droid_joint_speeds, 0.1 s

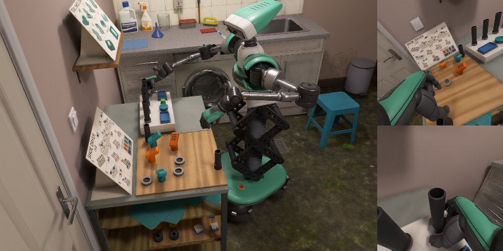R joints 62 45 -64 89 29 -57 105, 669 -207 98, 38 42 -82, 73 -68 -1, 42, tips 15 8 124, 15 85 125, 6 43 74, -10 40 66, -21 39 59. L joints 94 124 -80 130 102 -57 10, 336 422 231, 1 -20 -98, -100 -3 0, 29, tips 15 -16 125, 15 -77 126, 7 -44 74, -10 -41 66, -21 -39 59. Torso joints 258. Base. Camera 503 1637 1118, -4 -81 -58, -99 9 -6

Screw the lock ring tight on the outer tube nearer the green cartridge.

[0.07, -0.01, -0.25, -0.09, -0.06, 0.15, 0.19, 0.63, 0.000, 0.000, 0.000, 0.000, 0.000, 0.000, 0.000, 0.000, 0.000, 0.000, 0.000, 0.000, 0.000, 0.000, 0.000, 0.01, 0.00, 0.01, 0.00, 0.01, -0.01, 0.00, 0.69, 0.000, 0.000, 0.000, 0.000, 0.000, 0.000, 0.000, 0.000, 0.000, 0.000, 0.000, 0.000, 0.000, 0.000, 0.000, -0.004, 0.000, 0.000, 0.00]
